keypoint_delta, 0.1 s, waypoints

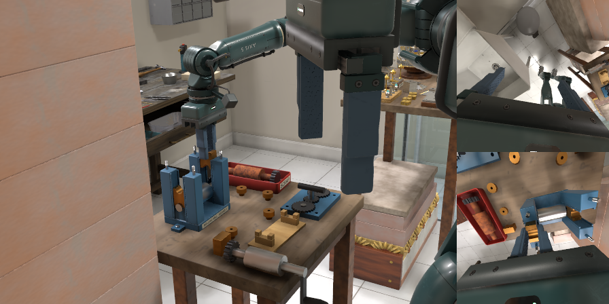R -67 422 1148, 1 100 0, -54 0 -84, 20. L 74 147 399, 0 100 0, -12 0 99, 110. Base. Camera 561, -2 35 94, 100 4 0

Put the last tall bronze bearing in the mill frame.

R501533500486501483508500517 L500500500 B500500500
